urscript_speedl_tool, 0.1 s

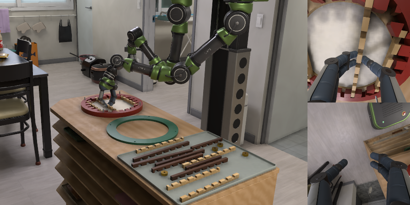R -130 559 2379, 0 100 0, 34 0 -94, 54, tips 0 -36 145, 12 35 147, -12 35 147. L -229 659 1906, 3 100 4, -79 5 -61, 7, tips 0 14 145, 12 -10 147, -12 -11 146. Base. Camera 1527, 1 32 95, 100 -3 0

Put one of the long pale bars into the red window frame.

speedl(in_tool([0.000, 0.000, 0.000, 0.00, 0.00, 0.00]), a=5) # right
rq_move(147) # right
set_thumb([0.000, 0.000, 0.000]) # right
set_index([0.000, 0.000, 0.000]) # right
set_middle([0.000, 0.000, 0.000]) # right
speedl(in_tool([-0.001, 0.000, -0.006, 0.00, 0.00, 0.00]), a=5) # left
rq_move(233) # left
set_thumb([0.000, 0.022, 0.001]) # left
set_index([0.000, -0.017, -0.003]) # left
set_middle([0.000, -0.018, -0.003]) # left
set_base([0.000, 0.000, 0.00])
